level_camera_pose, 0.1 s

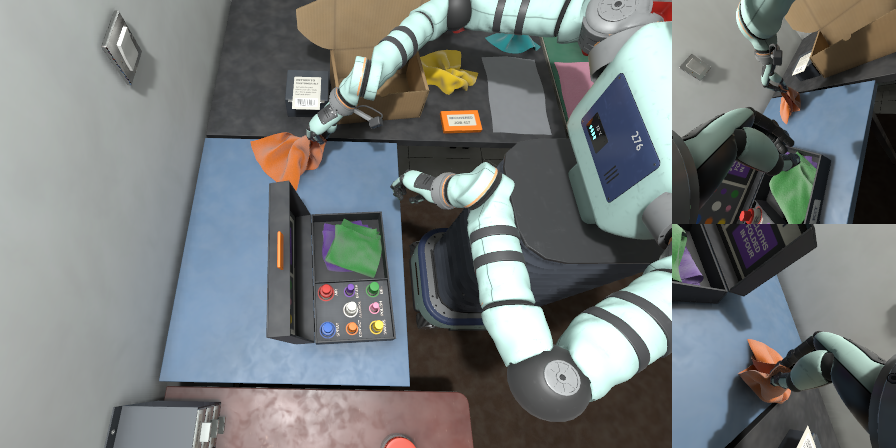R -26 748 538, -8 98 16, -90 0 -43, 0, tips 11 33 105, 18 38 104, 4 41 106. L 164 689 354, -7 100 5, 82 9 -56, 10, tips 13 -28 104, 18 -51 105, 4 -50 105. Base. Camera 870, 2 92 39, 100 -2 0
R493687385492598516410500457000t500500500i500500500m500500500 L541672338493600505582509444010t500500500i500500500m500500500 B500500500

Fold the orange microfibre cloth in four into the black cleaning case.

R494686385492598516410500457000t505528486i497486492m500490494 L541672338493600505582509444011
